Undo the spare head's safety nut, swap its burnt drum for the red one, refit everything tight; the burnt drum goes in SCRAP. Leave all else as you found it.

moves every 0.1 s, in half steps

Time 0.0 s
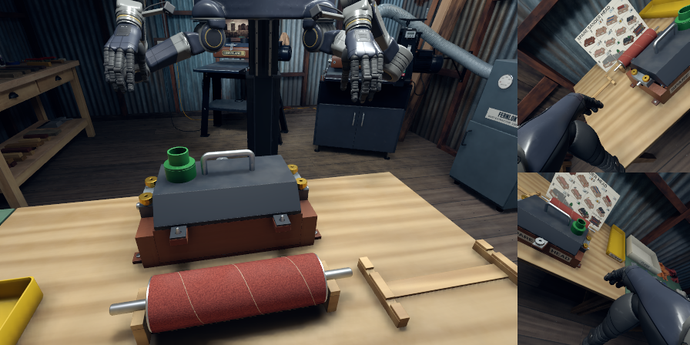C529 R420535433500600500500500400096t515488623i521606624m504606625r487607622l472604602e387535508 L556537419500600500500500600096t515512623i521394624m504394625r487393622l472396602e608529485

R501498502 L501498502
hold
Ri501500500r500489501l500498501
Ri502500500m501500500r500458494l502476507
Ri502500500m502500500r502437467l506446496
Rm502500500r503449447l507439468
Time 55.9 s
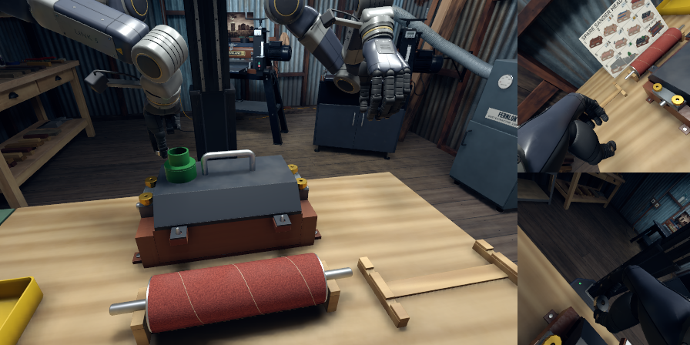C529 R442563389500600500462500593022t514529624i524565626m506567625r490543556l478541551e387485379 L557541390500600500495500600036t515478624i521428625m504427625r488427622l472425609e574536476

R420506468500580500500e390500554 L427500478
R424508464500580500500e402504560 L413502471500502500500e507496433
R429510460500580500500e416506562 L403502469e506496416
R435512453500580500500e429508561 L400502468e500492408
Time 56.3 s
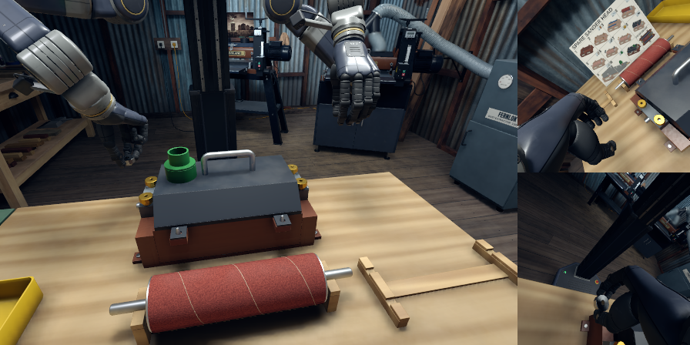C529 R425565381500600500523500597022t514529624i524565626m506567625r490543556l478541551e365486392 L539542383500600500496500600036t515478624i521428625m504428625r488427622l472425609e575535462

R438514449498580501500e440510558 L402502467500502500500e490486406
R443522451498580501500e450516555 L403502469e481486405
R449528455498580501500e458520552 L402502472e472486405
R455540459500580500500e463526550 L400506473498502501500e463488407
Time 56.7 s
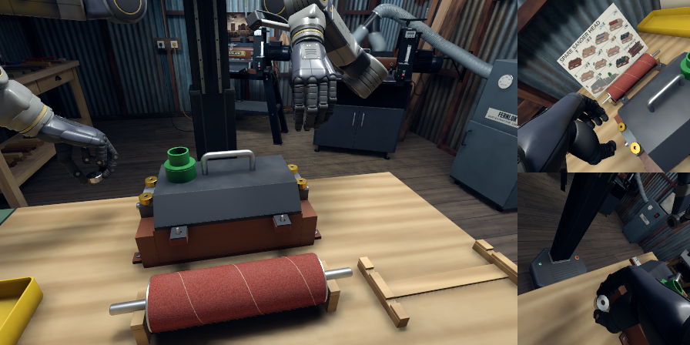C529 R413570370499600500575501566022t514529624i524565626m506567625r490543556l478541551e353489404 L517542376500600500497500600036t515478624i521428625m504428625r488427622l472425609e571532441

R462552464499580498500e469532549 L401510475e454490413
R470568472498578501500e476540544 L402514476500502500500
R478578481498572501500e481544541 L403516480
R488572492498556501500e491544528 L412516485
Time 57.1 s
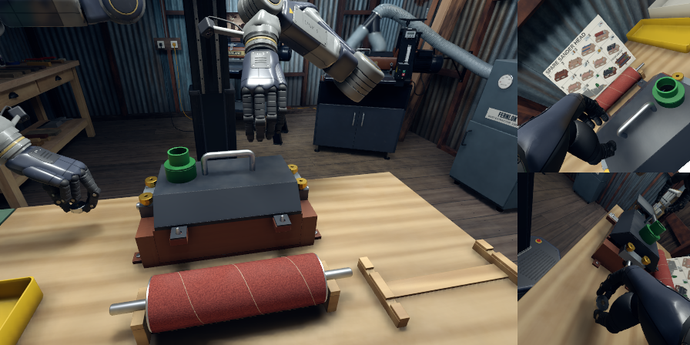C529 R405585363500600501599500512022t514529624i524565626m506567625r490543556l478541551e347497414 L495545370501600501498499600036t515478624i521428625m504428625r488427622l472425609e560530422

R497560497498538501500t503516495e497538519 L424514488
R503544501498520501500e502526505 L446512492
R503528503t502512497i498492498m500495499 L468508497
R503512503t500504499i499497499m500498499 L487502499
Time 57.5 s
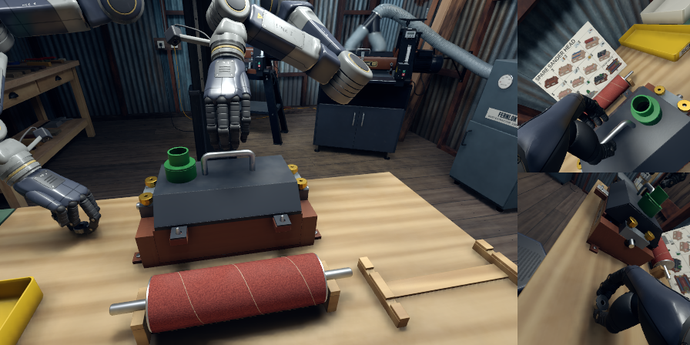C529 R405596362499600501600501493022t514529624i524565626m506567625r490543556l478541551e347503417 L482548368501600500498500600036t515478624i521428625m504428625r488427622l472425609e550529415

R502502504t500499500i500501500m500501500
Rt500498500i500502500m500503500
R501500502500500500500t500497500i500504500m500504500 L501500502
Rt500496500i500504500m500504500
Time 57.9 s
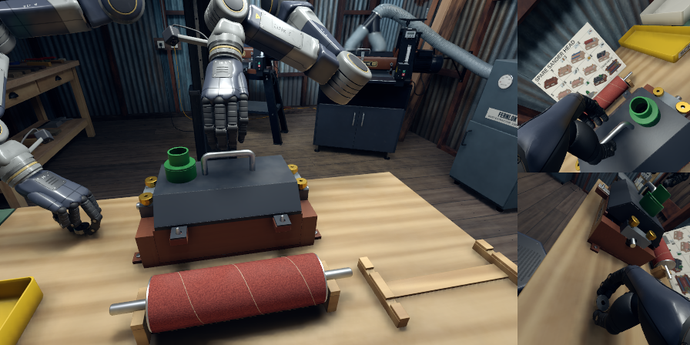C529 R405596362499600501600501493027t514526624i524567626m506569625r490543556l478541551e347504417 L481548367500600500498500600036t515478624i521428625m504428625r488427622l472425609e550529414

Rt500495500i500507500m500504500r500498503l500500503
Rt501497500m500501501r500497504l500499503
Ri500505500r500498506l501498506
Ri500503500m500499500l500499504
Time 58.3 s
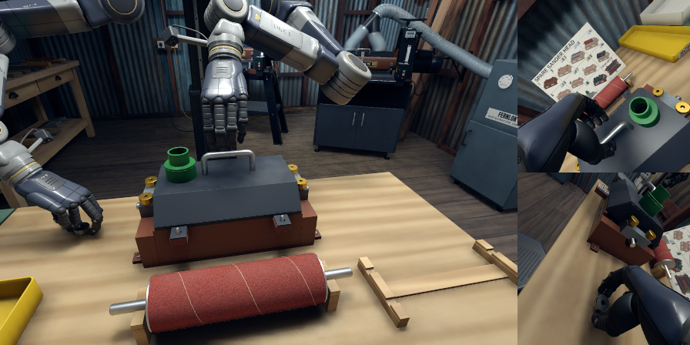C529 R405596362500600501600500493036t515522624i524573626m506572625r490540560l478540554e347504417 L481548367500600500498500600036t515478624i521428625m504428625r488427622l472425609e550529414

Ri500501500
Ri500498500r500500502l500500502
Rr500500502
Ri500497500r500500502
Rr500500502l501500501
Ri500498500
hold
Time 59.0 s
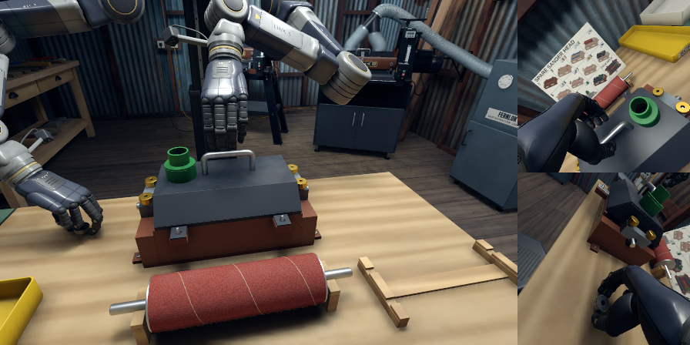C529 R405596362500600501600501493035t515522624i524571626m506571625r490540565l479540559e347504417 L481548367500600500498500600036t515478624i521428625m504428625r488427622l472425609e550529414

R503500503 L503500503
L506500504
R503500503l500499501
Ri500501500
hold
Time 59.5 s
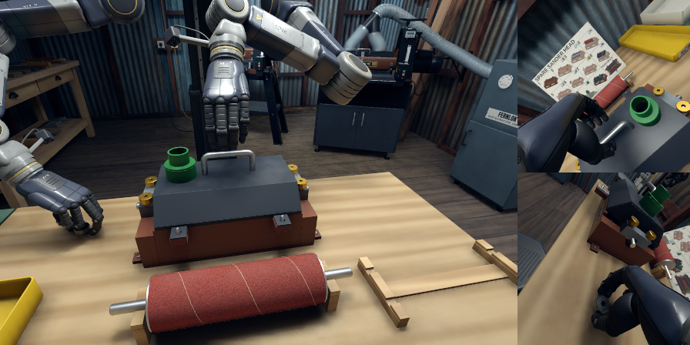C529 R405596362500600501600501493034t515522624i524570625m506571625r490540566l479539560e347504417 L482548368500600500498500600036t515478624i521428625m504428625r488427622l472425609e550529415

Ri500502500
L501504502t500496500i500505500m500505500r500505500l500505500
Ri500503500 L502516504500502500500
L503526503t500496500i500505500m500505500r500505500l500505500
L503530503t500497500i500505500m500505500r500505500l500505500
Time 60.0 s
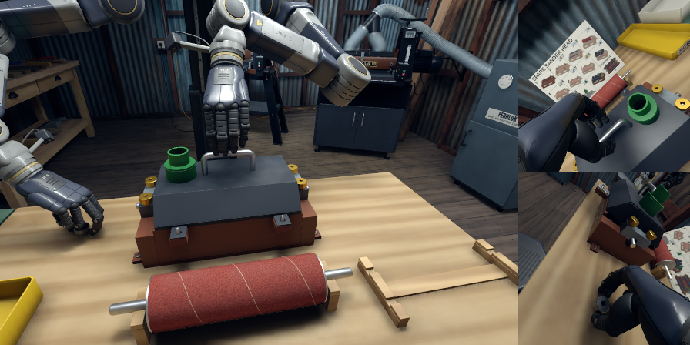C529 R405596362500600501600501493035t515522624i523572625m506571625r490540566l479539560e347504417 L482552368500600500499500600027t515475624i521433625m504433625r488432622l472430609e551531417

Rm501501500 L501528502498500501500t500497500i500505500m500505500r500505500l500505500
L502526504t500497500i500506500m500505500r500505500l500505500
Ri501501500 L502520504t500496500i500506500m500505500r500505500l500505500
Li500506500m500505500r500505500l500505500
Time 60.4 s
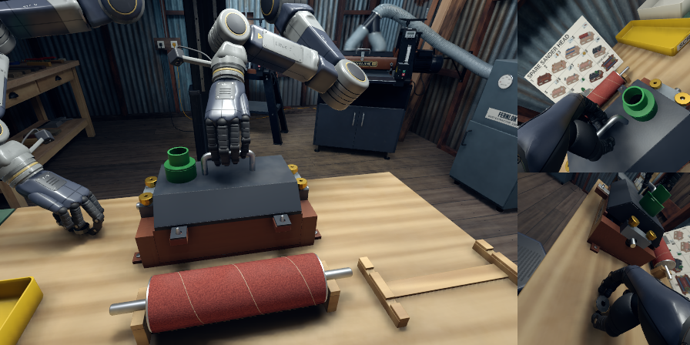C529 R405596362499600501600501493035t515522624i524573625m507572625r490540566l479539560e347504417 L482558368500600500499500600017t516471624i521439626m504439625r488438622l472436609e551534420

Rm500500501 Lt499496500i500506500m500505500r500505500l500505500
Lt499496500i500506500m500505500r500505500l500505500
Ri500499500 Lt500496500i500501499m500505500r500505500l500505500
Lt500496500m500505500r500505500l501506500
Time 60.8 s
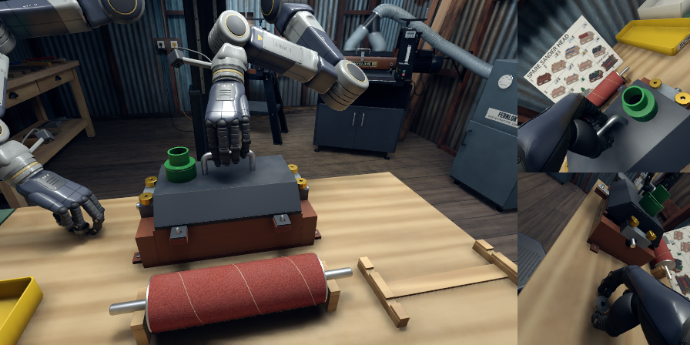C529 R405596362500600501600500493035t515522624i524573625m507571625r490540566l479539560e347504417 L482558368500600500499500600007t515466624i521444626m504445626r488444622l472443609e551534420

Ri499499500m499501500 Lt500496500i500500499m500505500r500505500
Lt500496500
Lt500495500i500499500l500501500
Lt500495500
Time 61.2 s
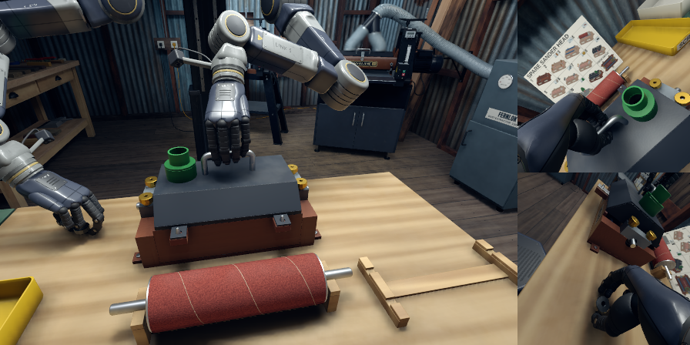C529 R405596362500600501600500493035t515522624i523572625m506572625r490540566l479539560e347504417 L482558368500600500499500600001t515462624i521443625m504449626r487448622l473447609e551534420

Lt500497500
Rm500501501 Lt500495498i500504499m500503498r500502499l500503500
Lt501489495i500507498m500505497r500503499
Lt502484493i499509497m500506497r501504498
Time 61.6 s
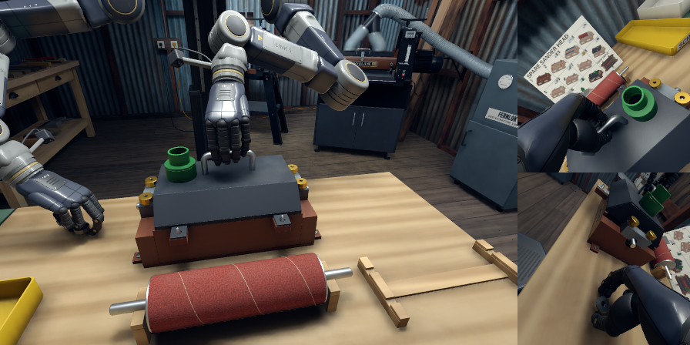C529 R405596362500600501600501493035t515522624i523572625m506572625r490540566l479539560e347504417 L482558368500600500499500600000t515460624i521444625m504450625r487449622l472449610e551534420

hold
Ll501502499
Lt501486495
Lr500502499
Rm501501500 L503494501m501503499
hold
L503494501
